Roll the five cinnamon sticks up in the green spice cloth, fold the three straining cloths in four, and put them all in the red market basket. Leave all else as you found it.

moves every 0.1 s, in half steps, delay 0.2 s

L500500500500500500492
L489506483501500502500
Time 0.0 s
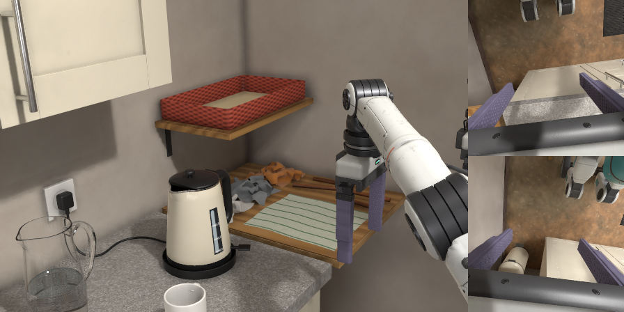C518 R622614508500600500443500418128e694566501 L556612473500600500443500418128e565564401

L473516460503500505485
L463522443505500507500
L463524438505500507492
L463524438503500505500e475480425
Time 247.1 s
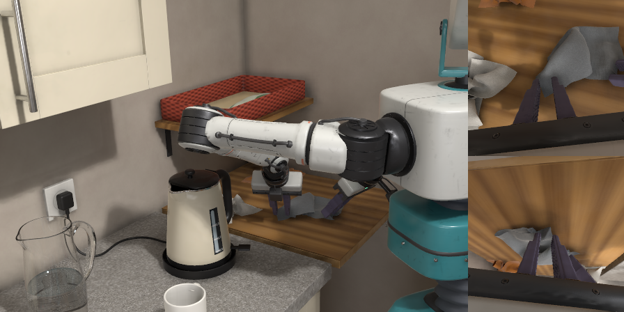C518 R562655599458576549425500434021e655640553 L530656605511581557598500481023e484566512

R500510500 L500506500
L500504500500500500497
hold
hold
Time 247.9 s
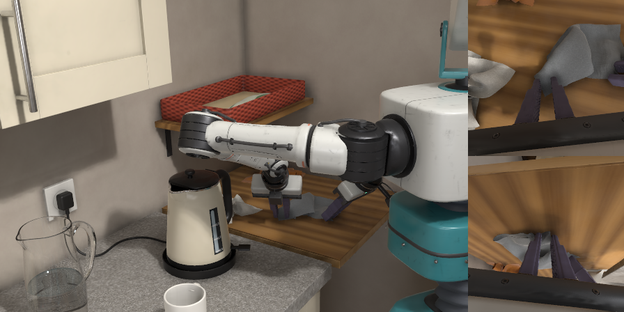C518 R562658599458576549424500435018e655641553 L530658605511581558598500481020e484569511

R500504500497500499496
hold
L499504498500500500508
L500504500500500500497
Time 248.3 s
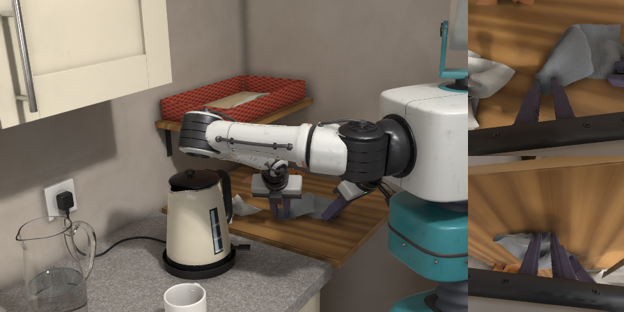C518 R562658599458577549424500435018e655641553 L530658605512581558598500481021e484569512

R502504499500498500497
hold
R500504500499500498497
L499504498498500501497
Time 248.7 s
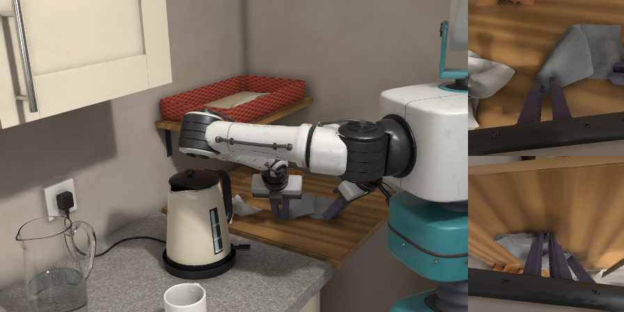C518 R562658599457576549425500434011e656641553 L530658605512581558598500481014e484569511

R500504500500500500497
R500504500500500500500 L500504500500500500497
hold
L499504498499500498497
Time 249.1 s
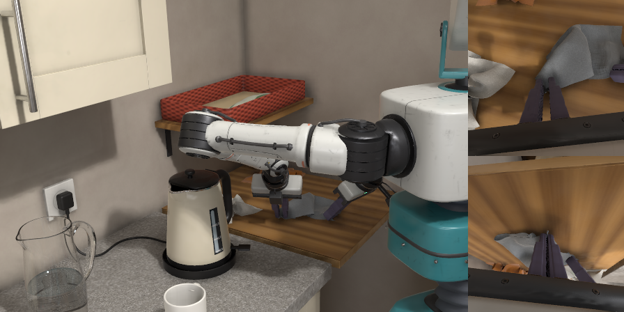C518 R562658599457576549425500434002e656641553 L530658605511581558598500481007e484569512

hold
L497504499498500501500
hold
hold
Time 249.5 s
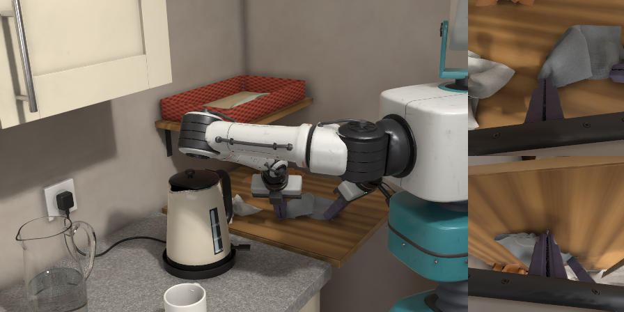C518 R562658599457576549424500434002e656641553 L530658605512581558598499480002e484569511

R507482510501496502500 L505482494497488499500
R514462520502492503500 L511460488493478500500
R517450525505492504500 L515446487494476502500
R515448526505492504500 L517446486494476502500e505470511
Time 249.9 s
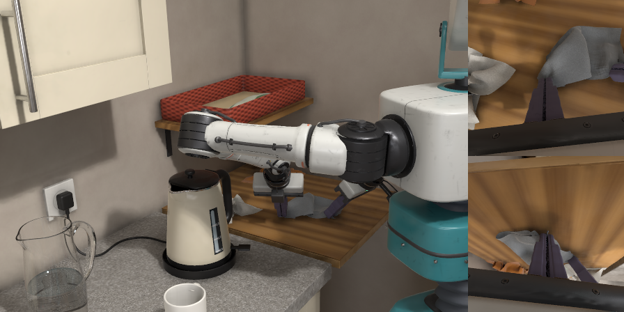C518 R562657600457576549425500434002e656641553 L530657604510581557599499484002e484569511

R515448526503490505500 L516446484493476500500e507466514
R516448523503490505500 L518446483493476500500e512466518
R517448522505494504500 L520446479494478499500
R517446522506496505500 L523446477494478499500
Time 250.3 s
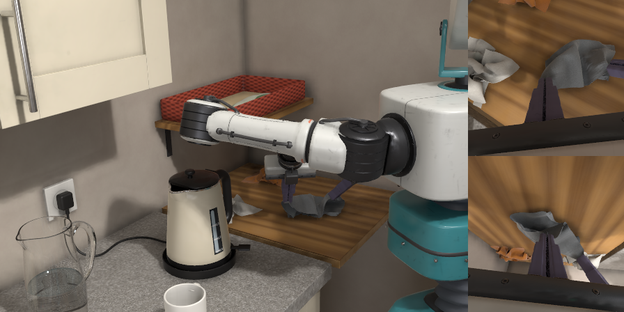C518 R566644606450572547431499428002e660638559 L534643601498584554600499505002e485563513

R519442521506496505500 L522446475494478499500
R522444521506496505500 L525446473493480500500
R522444521505496507500 L525444473493480500500
R522442521505496507500 L525444473494480499500e521458517
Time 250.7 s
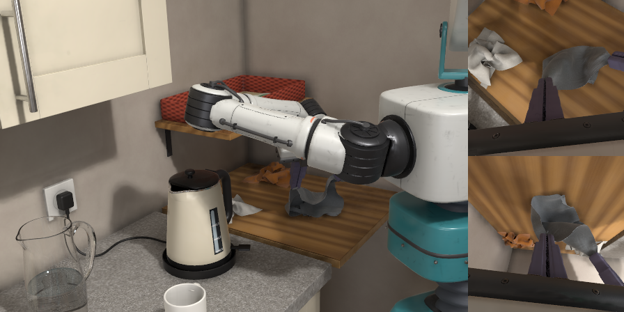C518 R571631611445568549434500425002e661636564 L539631595490586549598499521002e488556517

R522444519506494505500 L525446473493480497500e522456514
R520444515506496505500 L524446474493480497500
R518446512503498505500 L523446477496482498500
R517446508503500505500 L523448477497486499500
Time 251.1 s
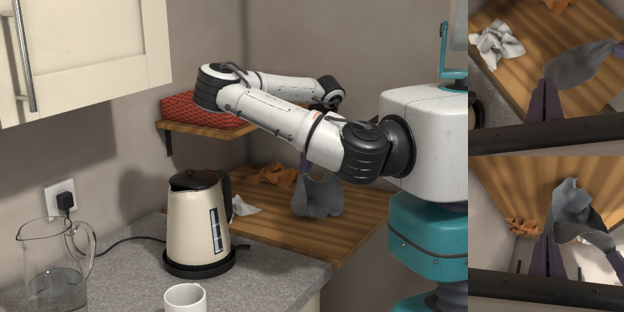C518 R576619615440564549437500423002e663633569 L545619589484589543593500536002e492547520

R516448506503500505500 L523450477496486498500
R516446506506500505500 L523450480496486498500
R518448505506500505500 L521450481496486498500
R517448503503500505500 L521452478496488498500
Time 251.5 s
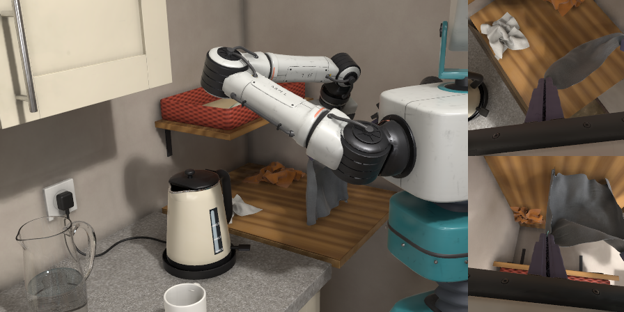C518 R579607617438560550437500422002e663629574 L550607584480590539588499547002e497540522

R516448501503500505500 L521452478497488499500
R514452500503500505500 L520456479497488499500e526464502
R510470500502500503500 L512472489497492499500
hold
